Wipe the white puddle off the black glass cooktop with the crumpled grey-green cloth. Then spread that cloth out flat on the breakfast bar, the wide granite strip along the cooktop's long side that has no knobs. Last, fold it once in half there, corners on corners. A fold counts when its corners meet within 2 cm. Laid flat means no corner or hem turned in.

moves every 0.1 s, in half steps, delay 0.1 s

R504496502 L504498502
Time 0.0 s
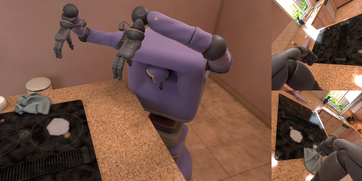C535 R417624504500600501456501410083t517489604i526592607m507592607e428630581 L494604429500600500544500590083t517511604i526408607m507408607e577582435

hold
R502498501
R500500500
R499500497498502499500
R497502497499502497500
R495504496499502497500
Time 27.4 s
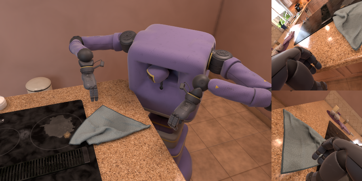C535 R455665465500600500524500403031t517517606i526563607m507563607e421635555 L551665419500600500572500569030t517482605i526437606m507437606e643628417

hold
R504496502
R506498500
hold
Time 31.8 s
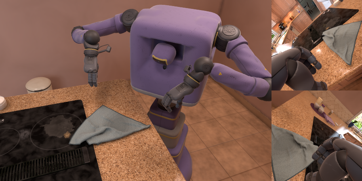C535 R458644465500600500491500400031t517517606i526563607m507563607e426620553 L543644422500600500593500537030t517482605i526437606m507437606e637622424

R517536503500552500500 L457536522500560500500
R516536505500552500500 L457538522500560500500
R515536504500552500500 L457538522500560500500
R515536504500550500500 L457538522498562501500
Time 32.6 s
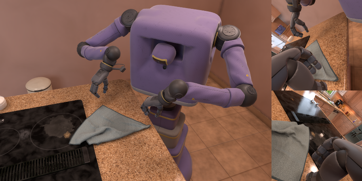C535 R464661466500600500424500435031t517517606i526563607m507563607e436638538 L523661431501600500586500449030t517482605i526437606m507437606e613629424

R510518503500526500500e496482471 L479518513498532501500
R502504503500510500500e493484488
hold
R503496500
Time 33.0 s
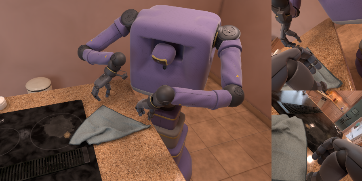C535 R466666467499600501412500452031t517517606i526563607m507563607e437638533 L518666434500600500572500430030t517482605i526437606m507437606e604630425

R503498500 L501498502
R503518500 L501518504500502500500
R501542502 L500542510500506500500
R501556502 L500556510500506500500
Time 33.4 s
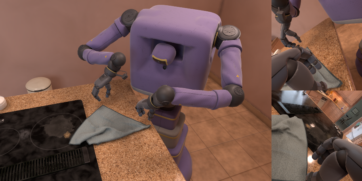C535 R466667466500600500412500452031t517517606i526563607m507563607e437638533 L518667434500600500571500430030t517482605i526437606m507437606e604631426

R501558502 L499556508
R501548502 L502548506
R501536502 L502536503
R501518502 L501518502
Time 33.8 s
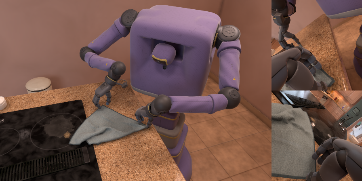C535 R466679466500600501412500452031t517517606i526563607m507563607e439642536 L517679435500600500569500428030t517482605i526437606m507437606e603636429

R501504502
L503500500
R501498502 Li500499500m500499500
hold
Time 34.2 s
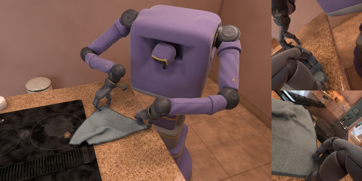C535 R466682466500600500413500452031t517517606i526563607m507563607e439643537 L517681435500600500569500428029t517482605i526438606m507438606e603637429

hold
R503500500
R503502500 L501502502
R501502502 Li500499501m500499501
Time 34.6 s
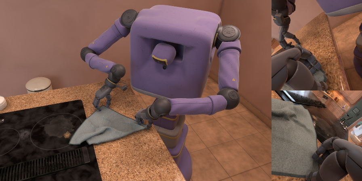C535 R466682466500600500413500452031t517517606i526563607m507563607e439643537 L517681435500600500570500428030t517483605i526437606m507437606e603637429

hold
Li500499501m500499501
hold
Rt500506499i500497500m500497500 Lt500497500i500503500m500503500
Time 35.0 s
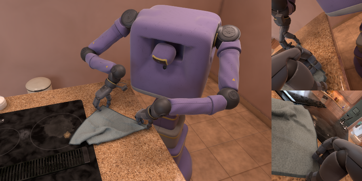C535 R466682466500600500413500452031t517517606i526563606m507563606e439643537 L517681435500600500570500428030t517483605i526437606m507437606e603637429

R502502503t500507499i500495500m500495500 Lt500495500i500505500m500505500
R505502504 L501504504
Rt500504500i500496500m500496500 Lt500496500i500505500m500505500
R506504505i500496500m500496500 L501504504t500496500i500505500m500505500
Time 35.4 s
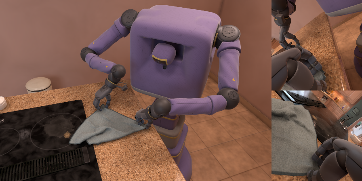C535 R466682466499600500412500452021t517522605i526559606m507559606e440643537 L517681435500600500570501428022t517479605i526441606m507441606e603637430

R506504505t500502500i500496500m500496500
R506504505t500502500i500496500m500496500 L502504503t500497500i500504500m500504500
R508504504t499503500i500496500m500496500 L501504504t500496500i500504500m500504500
R508504504i500496501m500496501 Li500504500m500504500
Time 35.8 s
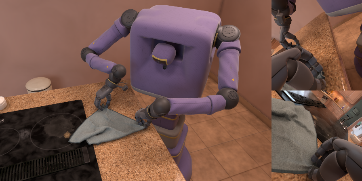C535 R467682467499600500412499452014t517526605i526555606m507555606e440644537 L516681436500600500570501428014t517476606i526446606m507446606e602637430

R506504505t500502501 L501504504t500495500i500504500m500504500
R506504505t500503501i500496501m500496501 L501504504t500494500i500504501m500504501
Rt500504500i500496500m500496500 L499504506i500504501m500504501
R506506505t500505500i500495500m500495500 L499504506500502500500t500492499i500505500m500505500
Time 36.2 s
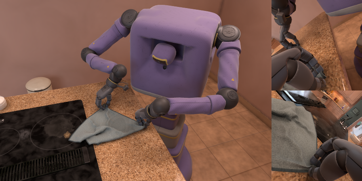C535 R467682467499600500412499452006t517529606i526550606m507550606e440644537 L516681436500600500570500428008t517475606i526451606m507451606e602637430

Rt500506500i500495500m500495500 Lt500493499i500505500m500505500
R502504503i500495500m500495500 Lt499493500i500505500m500505500
R502504503t500507500i500495500m500495500 Li500505500m500505500
Rt500505498i500497499m500499499 Lt500491498i500505498m500503499
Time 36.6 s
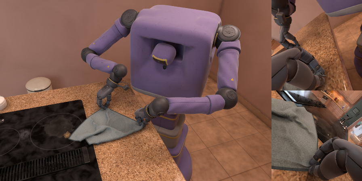C535 R468682467499600500413500452000t517531607i526546607m507546607e440644537 L515681437499600500569500428000t517470606i526455607m507455607e601637430

Rt501515495i500492496m500495498 Lt501481493i500512494m500508497
Rt502523490i500486492m500491495 Lt503473488i500517490m500511494
Rt502528488i500483491m500490495 Lt503473488i500518490
hold
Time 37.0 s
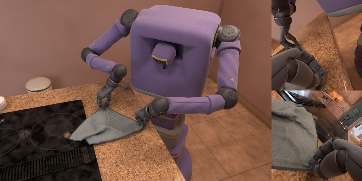C535 R468682467499600500413500452000t518532607i526545607m507545607e440644537 L515681437499600500569501428000t517469607i526456607m507456607e601637430

R504496502 L504498499
R504470502 L504472499
R503440500 L504444499
R504424495 L505424496
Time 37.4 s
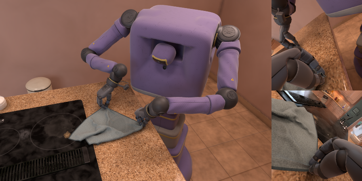C535 R468680467500600501412500452000t518533607i526545607m507545607e440644536 L516679437500600500569500428000t517468607i526456607m507456607e602637429

R505422489e482454459 L505422494
R508424477498496501500m500490495e471424447 L508424487501496502500
R510426453494486505500e480426443 L512430476501490502500
R516432431489478508500 L518436467502484503500
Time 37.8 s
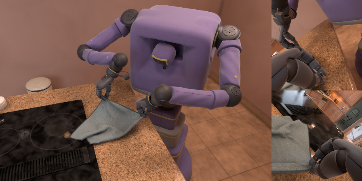C535 R469664464499600500413499450000t518533607i526545607m507545607e436634528 L516664435500600500570500428000t517468607i526456607m507456607e602630426

R519440417487474509500 L520442460504482505500
R519444411487472509500 L522446459504484505500
R521446410486474508500 L521448457501484504500
R519448411486474508500 L521448455501482504500
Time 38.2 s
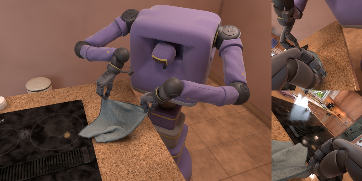C535 R472651447494599491424490436000t518533607i526544607m507545607e437626517 L520651427497600502578504437000t517468607i526456607m507456607e608625423

R519448411487474509500 L523448456502484503500
R519448411487474509500e518468457 L523448456504484505500
R519448411486474508500e519468459 L521448455502482506500
R517448411486474508500e522472462 L523448453501482504500
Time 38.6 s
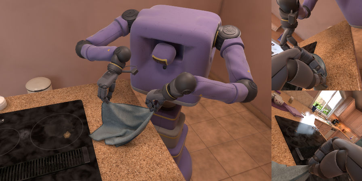C535 R476640427491598480439479424000t518533607i526544607m507544607e442620506 L525640417493600503585507447000t517468607i526456607m507456607e612620421

R518448413486474508500e524474462 L523448453502484503500
R518446413486474508500e527472463 L521448455502484503500
R517448411486472508500e532472459 L523448456501482504500
R517448411486472508500e533472461 L524448455501482504500
